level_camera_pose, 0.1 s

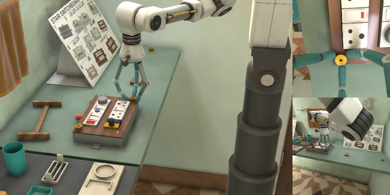R -50 725 1286, 0 100 1, -71 -1 70, 24, tips 0 -19 198, 17 8 199, -14 11 199. Base. Camera 779, 0 49 87, 100 1 0
R488681571500600501429499570024t500500500i500500500m500500500 B500500500

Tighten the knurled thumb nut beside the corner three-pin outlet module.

R488682571500600501427500569017t500502501i495500500m502496500
